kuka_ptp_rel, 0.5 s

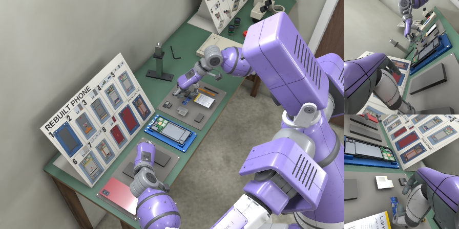R joints 65 41 -34 101 63 -72 -13, 541 -155 29, 1 2 -100, 67 74 2, 15, tips 17 26 108, 17 68 108, 6 44 74, -10 40 66. L joints 60 69 -47 109 112 -25 -68, 520 194 58, 47 -27 -84, -31 84 -44, 55, tips 15 1 125, 15 -94 126, 6 -44 74, -10 -40 66. Torso joints 408. Base. Camera 87 708 1159, 32 -52 -79, -85 -53 0

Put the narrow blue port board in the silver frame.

R: PTP_REL {A1 -3.36, A2 -3.38, A3 0.16, A4 10.15, A5 -26.14, A6 -8.79, A7 37.23}
R: GRIP(15.2)
L: GRIP(55.3)
